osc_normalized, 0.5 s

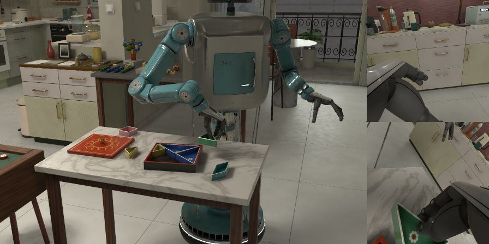R 372 -174 86, 0 -3 -100, 14 99 -3, 0, tips 15 37 124, 24 50 126, 7 52 125. L 350 358 107, 61 -10 -78, -31 -94 -13, 96, tips 15 12 123, 21 -106 124, 4 -106 125. Base. Camera 1835 -655 668, -92 22 -32, 24 97 -1

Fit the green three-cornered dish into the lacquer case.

[0.092, -0.721, -0.012, -0.001, 0.010, 0.406, 1.00, 0.000, 0.000, 0.000, 0.000, 0.000, 0.000, 0.000, 0.000, 0.000, 0.000, 0.000, 0.000, 0.000, 0.000, 0.000, -1.00, 0.000, 0.000, 0.000, 0.000, 0.000, 0.000, 0.000, 0.000, 0.000, 0.000, 0.000, 0.000]
